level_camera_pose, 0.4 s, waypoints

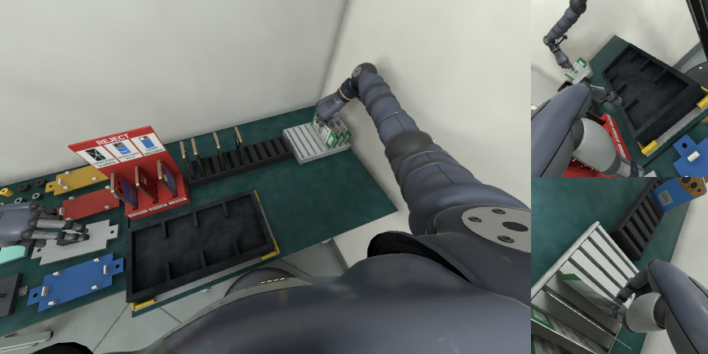R 239 573 605, 10 95 31, -92 21 -34, 0, tips 15 43 124, 16 54 125, 6 44 67, -9 40 60, -21 40 54. L -475 462 116, 17 98 6, -97 17 -17, 90, tips 15 6 124, 24 -100 125, 6 -99 125, -10 -40 66, -22 -39 60. Base. Camera 674, 0 85 52, 100 0 0
R560643401510595531408521466000t500500500i500500500m500500500r500500500l500500500 L381616279517598506403517483090t500500500i500500500m500500500r500500500l500500500 B500500500

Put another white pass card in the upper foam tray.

R554632387510595531408521466000t501510496i502488496m500501495r499501498l500501497
